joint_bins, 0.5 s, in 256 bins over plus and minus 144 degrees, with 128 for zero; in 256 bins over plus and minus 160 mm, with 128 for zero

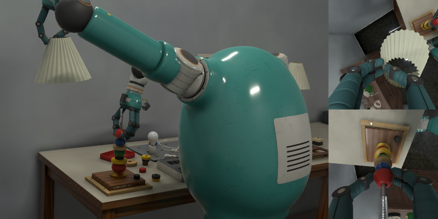R joints 92 22 -70 98 81 -75 -86, 370 147 186, 1 33 -94, -100 1 0, 34, tips 0 -26 145, 12 24 146, -12 26 146. L joints 133 96 -86 97 -74 115 -100, 391 423 502, 13 17 -98, -61 -76 -22, 0, tips 0 9 145, 12 -6 146, -12 -5 146. Torso joints 473. Base. Camera -885 1181 601, 70 -69 -19, -69 -72 7

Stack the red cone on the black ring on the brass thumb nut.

133 129 133 128 134 123 128 39 128 128 128 128 128 128 128 128 128 128 128 128 128 128 128 128 0 128 128 128 128 128 128 128 128 128 128 128 128 128
